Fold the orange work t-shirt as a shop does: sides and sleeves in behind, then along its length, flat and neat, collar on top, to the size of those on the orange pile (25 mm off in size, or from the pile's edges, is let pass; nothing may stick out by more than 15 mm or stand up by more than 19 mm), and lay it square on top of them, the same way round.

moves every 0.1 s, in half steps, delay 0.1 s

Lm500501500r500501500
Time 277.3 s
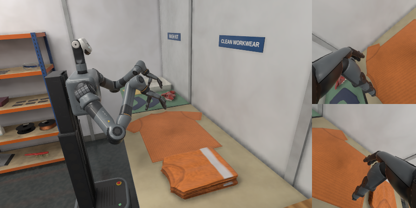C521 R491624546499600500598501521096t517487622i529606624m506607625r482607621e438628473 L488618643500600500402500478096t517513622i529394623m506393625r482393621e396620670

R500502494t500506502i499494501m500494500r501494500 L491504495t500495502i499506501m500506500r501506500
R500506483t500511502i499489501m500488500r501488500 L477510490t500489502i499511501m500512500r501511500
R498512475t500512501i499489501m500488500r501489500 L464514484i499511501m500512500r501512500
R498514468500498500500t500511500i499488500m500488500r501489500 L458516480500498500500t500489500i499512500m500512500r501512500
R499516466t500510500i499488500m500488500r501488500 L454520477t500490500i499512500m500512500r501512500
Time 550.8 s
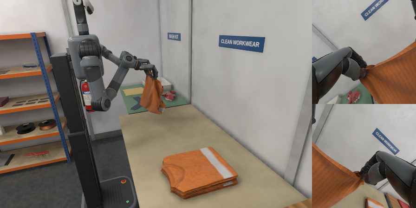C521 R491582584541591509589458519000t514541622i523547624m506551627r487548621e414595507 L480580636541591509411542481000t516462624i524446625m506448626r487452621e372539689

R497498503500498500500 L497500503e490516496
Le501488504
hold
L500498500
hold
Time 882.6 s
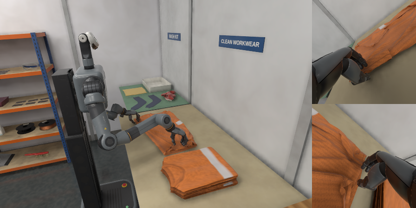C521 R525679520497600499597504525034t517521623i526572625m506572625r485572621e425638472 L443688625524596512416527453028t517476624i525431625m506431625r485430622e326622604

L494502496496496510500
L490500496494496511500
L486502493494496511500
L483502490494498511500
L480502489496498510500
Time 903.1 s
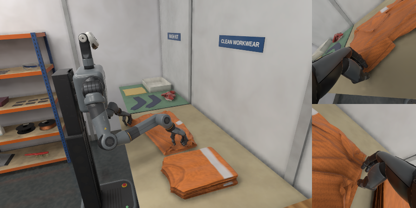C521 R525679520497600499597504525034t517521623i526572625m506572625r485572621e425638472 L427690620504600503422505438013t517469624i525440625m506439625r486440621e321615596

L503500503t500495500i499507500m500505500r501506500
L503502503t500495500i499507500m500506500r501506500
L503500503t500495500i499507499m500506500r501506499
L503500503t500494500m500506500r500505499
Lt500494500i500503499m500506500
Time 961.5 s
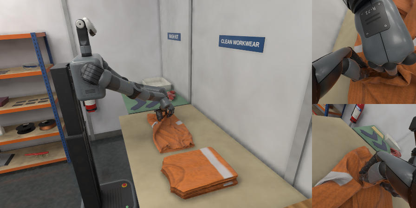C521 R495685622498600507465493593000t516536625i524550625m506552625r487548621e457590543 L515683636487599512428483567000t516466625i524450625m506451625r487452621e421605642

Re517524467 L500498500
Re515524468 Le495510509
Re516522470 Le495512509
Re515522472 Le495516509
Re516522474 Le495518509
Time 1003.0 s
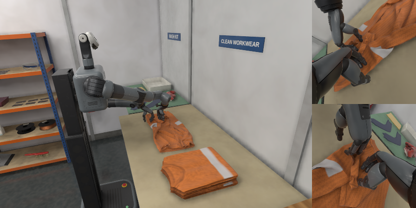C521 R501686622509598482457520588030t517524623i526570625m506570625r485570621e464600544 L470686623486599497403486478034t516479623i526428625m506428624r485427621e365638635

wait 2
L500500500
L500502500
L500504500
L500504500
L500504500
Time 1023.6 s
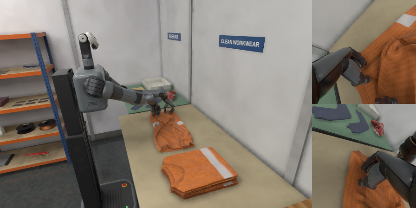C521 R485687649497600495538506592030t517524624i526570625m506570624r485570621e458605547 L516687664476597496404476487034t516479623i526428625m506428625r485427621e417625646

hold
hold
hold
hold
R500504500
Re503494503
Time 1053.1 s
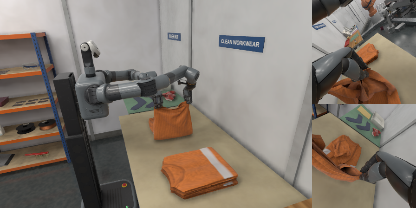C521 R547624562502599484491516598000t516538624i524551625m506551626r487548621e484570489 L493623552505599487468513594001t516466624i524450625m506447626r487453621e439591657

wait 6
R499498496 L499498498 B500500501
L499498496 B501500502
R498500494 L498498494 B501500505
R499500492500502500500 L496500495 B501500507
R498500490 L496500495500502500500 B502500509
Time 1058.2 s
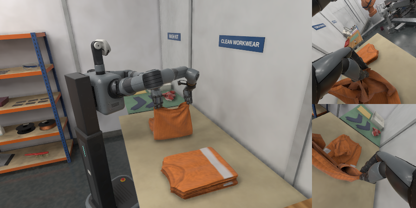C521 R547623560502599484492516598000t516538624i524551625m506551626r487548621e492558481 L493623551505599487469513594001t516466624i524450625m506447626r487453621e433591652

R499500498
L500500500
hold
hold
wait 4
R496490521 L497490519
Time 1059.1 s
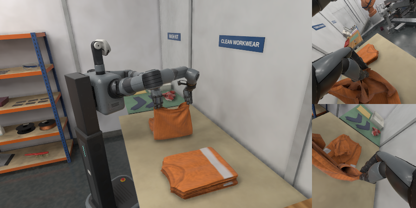C521 R547623560502599484492516598000t516538624i524551625m506551626r487548621e492558480 L493623550505599487469513594001t516466624i524450625m506447626r487453621e434591652

R493482542497498499500 L492480538500498500500
R490478549496496500500 L489478548497498499500
R487480553496498500500 L490480549497498499500
R487486553 L488488550497498499500
R488496550497498499500 L488496550497498499500
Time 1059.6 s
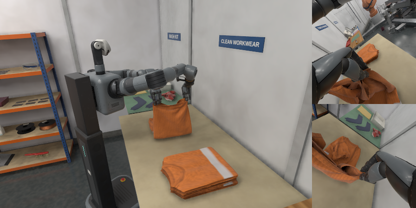C521 R545619570503598482490518598000t516538624i524551625m506551626r487548621e497559485 L491619560505599486467515593001t516466624i524450625m506447626r487453621e429591658

R487508553496498500500 L487510555496500500500
R486520557496498500500 L487520559
R486532562496498500500 L486532562497498499500
R486540562497498497500 L485540560497498499500
R485546560497498497500 L485546558496500501500
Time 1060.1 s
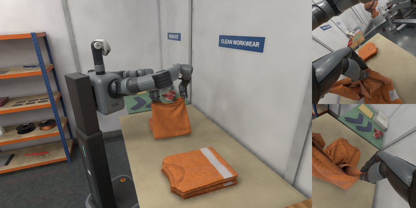C521 R541624587503597477488523597000t516538624i524551625m506551626r487548621e507563497 L487624577507598483466519592001t516466624i524450625m506447626r487453621e414598670

R485550558496498500500 L486550557496500501500
R486552555 L488552556497498499500
R487552555497500499500e524518549 L487552555497498499500
R488548550497498497500 L488548550
R487544548497498499500 L488546546497500499500
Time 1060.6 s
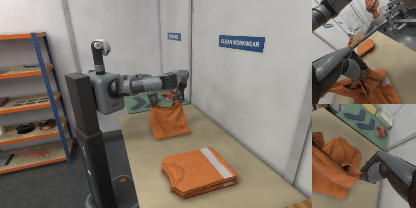C521 R538637601503596474487526596000t516538624i524551625m506551626r487548621e514568508 L484636591508598480465522591001t516466624i524450625m506447626r487453621e403605675

R489542541497498499500 L490542540e465512510
R494534533 L491534532
R496518517 L497518519
R498504505
hold
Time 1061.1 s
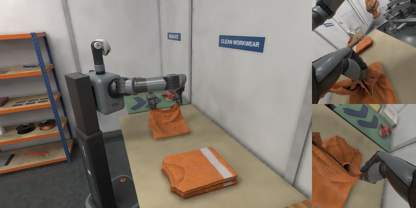C521 R536647611505596472486529595000t516538624i524551625m506551626r487548621e517573518 L482646600508597479466523591001t516466624i524450625m506447626r487453621e395608677

hold
L498500501
R500500500 L498500501
hold
hold
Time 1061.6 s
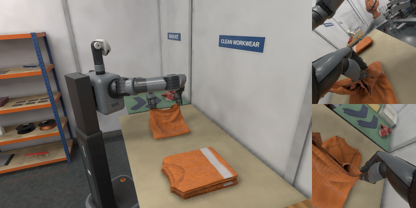C521 R536647610505596472486528595000t516538624i524551625m506551626r487548621e517573517 L482646600508597479465523591001t516466624i524450625m506447626r487453621e395608677

hold
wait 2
R497506514498500501500 L499506513497498499500
R494512528 L497512529
R490516540497500499500 L495518541497500499500
R489520548497500499500 L495522547497500499500
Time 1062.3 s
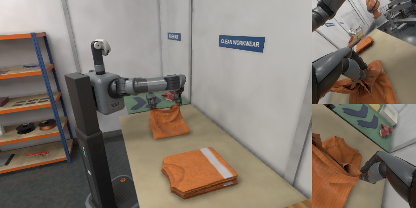C521 R535649616505596471486530595000t516538624i524551625m506551626r487548621e519575523 L481648605509597477465524590001t516466624i524450625m506447626r487453621e391609678

R488526550496498500500 L495526552496498500500
R487528548 L497528553496498500500
R488530550497500499500 L500532554497498499500
R488534550497500499500 L499534552497500499500
R488536550497498499500e495516556 L500538549497500499500
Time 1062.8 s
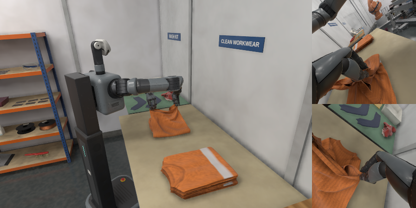C521 R532656628505594468486533593000t516538624i524551625m506551626r487548621e519580535 L481656618511596474464528589001t516466624i524450625m506447626r487453621e386612678

R488538546497498499500 L502538549497498499500
R490536540497500499500 L505536543497498499500
R491536536497500499500 L504536537497498499500
R492532529 L506532530
R494528522 L505526524498500501500
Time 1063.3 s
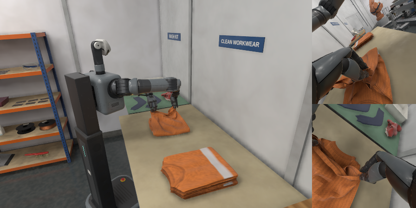C521 R529667640506593465485536592000t516538624i524551625m506551626r487548621e517587551 L482667631512595472463531588001t516466624i524450625m506447626r487453621e383616676

R498516512500500500500 L503514514
R500504504
hold
hold
hold
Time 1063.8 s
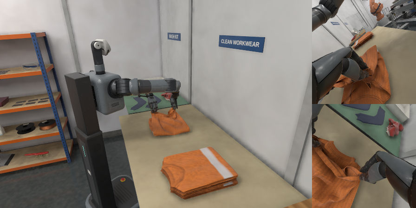C521 R529669642506593464485536592000t516538624i524551625m506551626r487548621e516589553 L482668633511595471463531588001t516466624i524450625m506447626r487453621e384617675

hold
hold
R498504501497500499500 L498506501499500498500
R499510503 L497512503499498496500
R498514505497498499500 L497516503497498497500
R498516505497498499500 L495518504497500497500e500504500
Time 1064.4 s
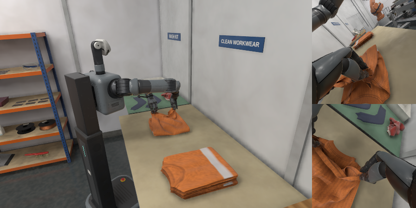C521 R529670642506593463485537592000t516538624i524551625m506551626r487548621e516589554 L482670633513595470463532587001t516466624i524450625m506447626r487453621e383618675

R500518504497500499500 L495520504497502499500e499504498
R500518504497500499500 L495518504
R500516504 L489518500
R499516503 L483516500
R499516503 L478514498500502500500
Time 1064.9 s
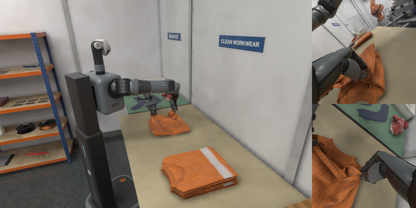C521 R529676643507592461485539591000t516538624i524551625m506551626r487548621e514592558 L479676634514594469464534587001t516466624i524450625m506447626r487453621e381620674

R499514503 L475514497
R501516502 L478514498500502500500
R501516504 L483514500500502500500
R500516504503500501500 L489516500503502501500
R499516503507500501500 L494516502505502502500
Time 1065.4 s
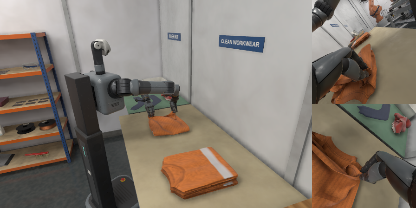C521 R529680644507592462484539591000t516538624i524551625m506551626r487548621e513595560 L474680634513594469466533588001t516466624i524450625m506447626r487453621e378621674

R499518503509498501500 L496516501505502502500
R500516500510498503500 L496514501508502503500
R501514502510498503500 L496514501508502503500
R501512502509498501500 L499510503508500503500
R498508501507500501500
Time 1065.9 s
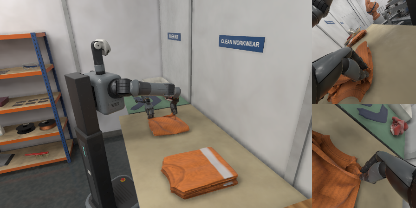C521 R529684645506595469483531593000t516538624i524551625m506551626r487548621e513597557 L473683634510596474466528590001t516466624i524450625m506447626r487453621e379621674

R498502501503500501500 L500502500
hold
hold
hold
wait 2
R500500500507500501500t502510497i500494498m500496498r500502500e505494491 L498500501505500502500t502489497i499506498m500504498r500498500
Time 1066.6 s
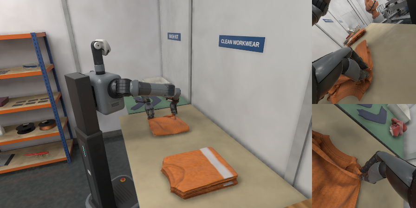C521 R529685645506596471482529594000t516538624i524551625m506551626r487548621e513598556 L474684634510597476466526590001t516466624i524450625m506447626r487453621e379621674

R499500503514500503500t501501498i500503500m500505499r499508500 L499500503512498504500t501497498i500497500m500496499r499492500
R500500504517500504500t501491499i501513500m500513500r499515500 L500500504515498505500t501505499i501486500m500487499r498482500
R498502505517500504500t501488499i501512499m500513499r498519501 L499500507516498507500t501508499m500487499r498479502e506480510
R499502509517500504500t501488500i501511498m500512499r499512500 L498500512514496507500t501509500i502483499m500489499r499486500
R498502512516500502500t500494500i501509499 L497500514513496506500t500505500i501491499m500495500r500495499
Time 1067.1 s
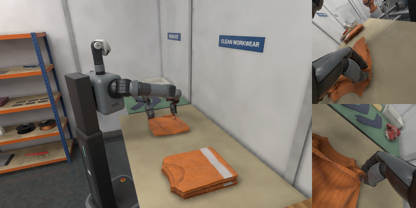C521 R528685647503599484482517597016t517529623i525561625m506564625r486565622e515599551 L473684636505599487463514592019t517472623i525438625m506435624r486434622e380617676

R497502514516500502500m500503500r500501499 L495502515515498505500
R497500514517500504500 L495500515515498505500
R497500514517500504500 L498500516514498507500
R496502512517500504500 L498500516514498507500i500501500
R497500514517500504500 L498500516515496505500
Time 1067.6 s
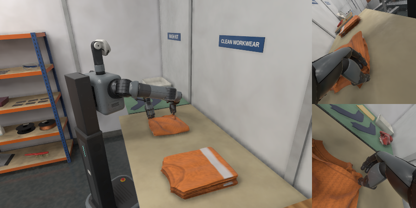C521 R527685651501600497481503598026t517525623i525568624m506568624r486568621e515602549 L472684640501600499461501592027t517475623i526431624m506431624r486432621e381614678

R499500513516502502500 L495498515515496505500m500501500
R497498514513502501500 L494498513510498504500
R496496512507500501500 L496496512505500502500
R496494512 L496494512
R498488512 L498490512
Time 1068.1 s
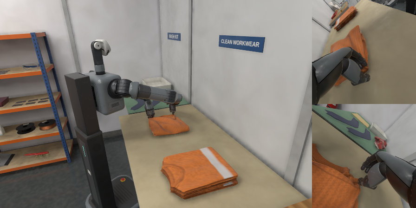C521 R527685655498600510482490598026t517525623i525568624m506568624r486568621e514605548 L471684645496600509459490591026t517475623i525432624m506432624r486432621e381612679

R496486512 L498486512501500502500
R496486510 L498486512
L499492507500500500500
R499496503
hold
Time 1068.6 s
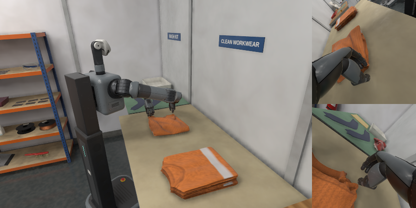C521 R526682657498600510482490598026t517525623i525568624m506568624r486568621e514604549 L471681648496599510459490591026t517475623i525432624m506432624r486432621e381610680

hold
hold
hold
R500496500t500497500i500503500m500503500r500504500 L499498498500488500500t500503500i500496500m500496500r500496500
R500492500497498499500t500491500i501509500m500509500r499509500 L500496500500476500500t500509500i501490500m500490500r499491500
R499488498t500491500m500509500r499509500 L500494500500470500500t500509500r499491500e480494504
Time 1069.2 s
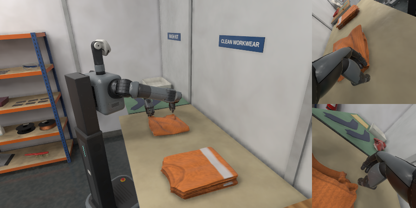C521 R526681658499600509481491598033t517522623i526572624m506572624r485572621e514604550 L471681647495599509451490587034t517478623i526428624m506428625r485428621e379610680

R497486497497498499500t500493500i501506500 L500492500500470500500
R499486496496498500500 L500492500500470500500
R499486496493496499500r500501500 L502492499500468500500
R499484496495496498500 L500492500500468500500
R498484494495498498500 L500492500499470498500
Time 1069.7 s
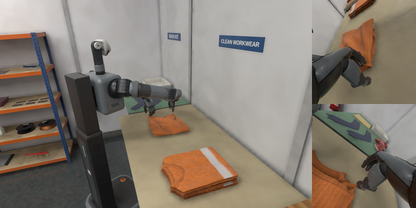C521 R526678657499600505479495598046t517515623i526578624m506578624r485578621e514601550 L471679647492599507430490570045t517484623i526422624m506422624r485422621e375609680

R499484492493498499500 L500492500500468500500
R499484492493496499500 L500490500500468500500
R499484492496496500500 L502490499500468500500
R498486490496496500500 L501492497500468500500
R497488488493496499500 L502490499502466499500
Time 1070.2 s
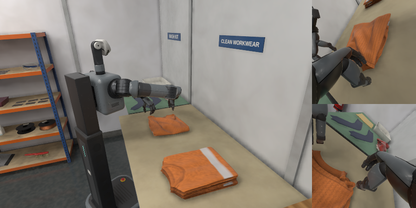C521 R525673654501600500476500597046t517515623i526578624m506578624r485578621e516598549 L471676647491599504411490543045t517484623i526422624m506422624r485422621e369612679

R498488486493498499500 L502490499502466499500
R498490486495498498500e506482498 L502490499500468500500
R499492487496496500500 L501490497500468500500
R499494487496496500500 L501488497500466500500
R501496487496498500500 L501490497500466500500
